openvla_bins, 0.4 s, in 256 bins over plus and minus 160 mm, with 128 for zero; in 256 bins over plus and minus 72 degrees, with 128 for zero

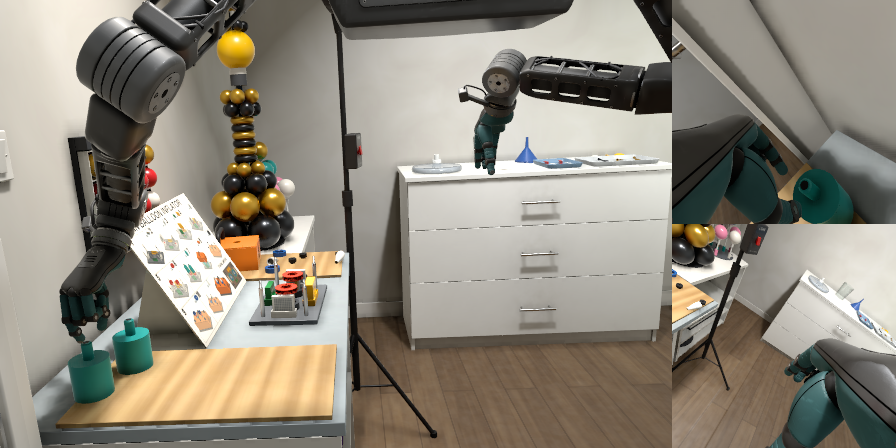R 335 -129 1187, 5 97 22, 7 -22 97, 96, tips 15 -12 123, 21 106 124, 4 106 125, -13 107 122. L -415 177 897, 6 98 21, 30 -22 93, 19, tips 14 -23 124, 15 -71 125, 7 -43 74, -10 -40 66. Base. Camera 476, -6 -97 -22

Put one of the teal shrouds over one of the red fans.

128 128 128 128 128 128 255 128 128 128 128 128 128 128 128 128 128 128 128 123 140 132 128 128 128 50 128 128 128 128 128 128 128 128 128 128 128 128 128 128 128
